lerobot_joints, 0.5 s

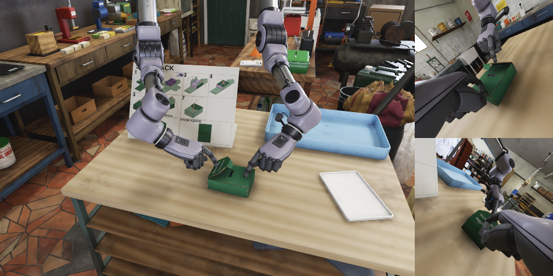R joints 21 4 64 54 -75 -84, 518 -159 914, 6 21 -98, 28 94 22, 0, tips 33 78 95, 26 108 121, 5 40 64, -11 37 58, -27 36 55. L joints 32 -8 42 42 -60 -78, 559 43 897, 1 -19 -98, -41 89 -18, 0, tips 33 -79 95, 26 -110 122, 5 -40 64, -11 -38 59, -27 -36 55. Torso joints 674. Base. Camera 1217 -285 1467, -83 19 -53, 23 97 -1
{"right_j1.pos": 20.8, "right_j2.pos": 4.3, "right_j3.pos": 63.9, "right_j4.pos": 53.5, "right_j5.pos": -75.4, "right_j6.pos": -84.4, "right_grip.pos": 0, "right_thumb_x.pos": 32.7, "right_thumb_y.pos": 77.7, "right_thumb_z.pos": 94.5, "right_index_x.pos": 26.3, "right_index_y.pos": 108.4, "right_index_z.pos": 121.5, "right_middle_x.pos": 5.0, "right_middle_y.pos": 39.9, "right_middle_z.pos": 63.8, "right_ring_x.pos": -11.2, "right_ring_y.pos": 37.3, "right_ring_z.pos": 58.4, "right_little_x.pos": -26.9, "right_little_y.pos": 36.4, "right_little_z.pos": 54.6, "left_j1.pos": 32.0, "left_j2.pos": -8.2, "left_j3.pos": 42.4, "left_j4.pos": 42.4, "left_j5.pos": -60.3, "left_j6.pos": -78.5, "left_grip.pos": 0, "left_thumb_x.pos": 33.1, "left_thumb_y.pos": -78.6, "left_thumb_z.pos": 94.6, "left_index_x.pos": 26.5, "left_index_y.pos": -110.2, "left_index_z.pos": 121.6, "left_middle_x.pos": 5.0, "left_middle_y.pos": -40.0, "left_middle_z.pos": 63.7, "left_ring_x.pos": -11.2, "left_ring_y.pos": -37.5, "left_ring_z.pos": 58.7, "left_little_x.pos": -26.8, "left_little_y.pos": -36.1, "left_little_z.pos": 54.7, "t1.pos": 673.8, "forward.pos": 0.0, "left.pos": 0.0, "turn_left.pos": 0.0}

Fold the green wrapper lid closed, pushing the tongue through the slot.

{"right_j1.pos": 21.0, "right_j2.pos": 4.0, "right_j3.pos": 63.3, "right_j4.pos": 53.2, "right_j5.pos": -75.0, "right_j6.pos": -84.6, "right_grip.pos": 0, "right_thumb_x.pos": 32.7, "right_thumb_y.pos": 77.7, "right_thumb_z.pos": 94.5, "right_index_x.pos": 26.6, "right_index_y.pos": 112.8, "right_index_z.pos": 120.7, "right_middle_x.pos": 5.0, "right_middle_y.pos": 39.9, "right_middle_z.pos": 63.7, "right_ring_x.pos": -11.0, "right_ring_y.pos": 37.3, "right_ring_z.pos": 58.8, "right_little_x.pos": -26.7, "right_little_y.pos": 35.8, "right_little_z.pos": 54.8, "left_j1.pos": 32.0, "left_j2.pos": -8.6, "left_j3.pos": 41.6, "left_j4.pos": 40.2, "left_j5.pos": -59.8, "left_j6.pos": -77.7, "left_grip.pos": 0, "left_thumb_x.pos": 33.7, "left_thumb_y.pos": -79.0, "left_thumb_z.pos": 94.9, "left_index_x.pos": 25.5, "left_index_y.pos": -100.7, "left_index_z.pos": 124.2, "left_middle_x.pos": 5.0, "left_middle_y.pos": -40.0, "left_middle_z.pos": 63.6, "left_ring_x.pos": -11.0, "left_ring_y.pos": -37.6, "left_ring_z.pos": 58.6, "left_little_x.pos": -26.8, "left_little_y.pos": -36.2, "left_little_z.pos": 54.6, "t1.pos": 673.3, "forward.pos": 0.1, "left.pos": 0.1, "turn_left.pos": 0.0}
